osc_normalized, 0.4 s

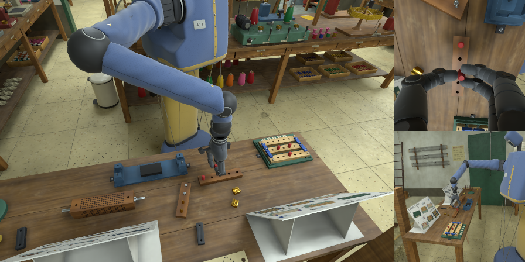R 680 -353 86, 1 0 -100, -92 38 -1, 3, tips 0 -14 158, 15 11 160, -15 12 160. Base. Camera 1098 -801 880, -57 45 -68, 60 80 2

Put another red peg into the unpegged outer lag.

[0.073, 0.548, 0.133, 0.004, 0.010, 0.040, 1.00, 0.000, 0.000, 0.000, 0.000, 0.000, 0.000, 0.000, 0.000, 0.000, 0.000, 0.000, 0.000]
